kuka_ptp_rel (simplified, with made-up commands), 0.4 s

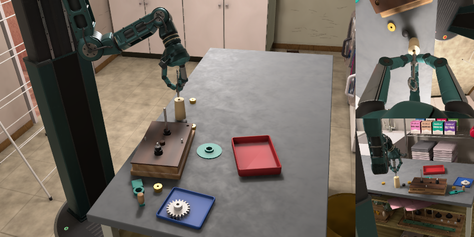R joints -48 0 114 -34 -91 -126, 340 197 135, -1 0 -100, -97 23 1, 10, tips 0 -15 152, 11 6 152, -11 6 152. Torso joints 822. Base. Camera 1213 -666 747, -61 59 -52, 73 68 -7

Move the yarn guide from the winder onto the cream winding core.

PTP_REL {A1 -0.62, A2 -0.79, A3 -1.43, A4 -0.94, A5 2.21, A6 1.83}
GRIP(0.0)
